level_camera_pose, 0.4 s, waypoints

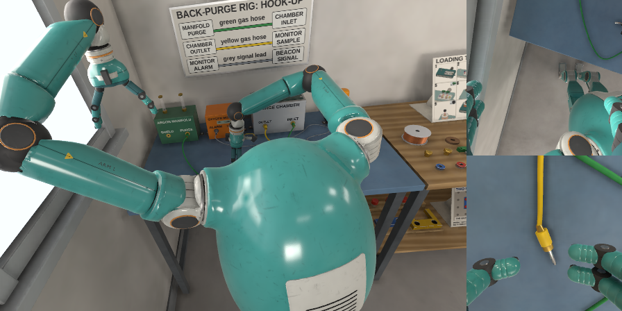R -54 678 828, -8 100 2, -6 1 -100, 45, tips 0 -32 130, 12 30 131, -12 30 130. L -323 297 589, 0 100 0, 96 0 29, 126, tips 0 75 145, 12 -74 147, -12 -74 147. Base. Camera 723, -6 62 78, 99 10 0
R486670457492600502494501400045t500500500i500500500m500500500 L419574397500600500596500529126t500500500i500500500m500500500 B500500500

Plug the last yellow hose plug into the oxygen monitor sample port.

R488673457492600500511501401026t500507500i500490500m500490500
